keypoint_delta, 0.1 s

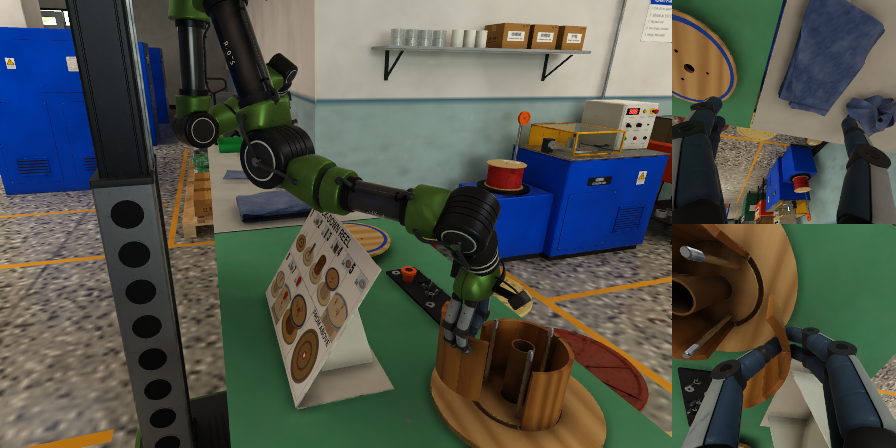R 221 430 586, -8 100 -3, -75 -8 -66, 0, tips 0 -8 145, 12 9 146, -12 9 147. L -174 226 1507, 14 97 21, -53 -11 84, 126, tips 0 75 145, 12 -74 147, -12 -74 147. Base. Camera 1385, 0 36 93, 100 -1 0

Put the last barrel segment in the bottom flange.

R542516471500501498500500497t500529481i500476487m500472485 L500500500 B500500500
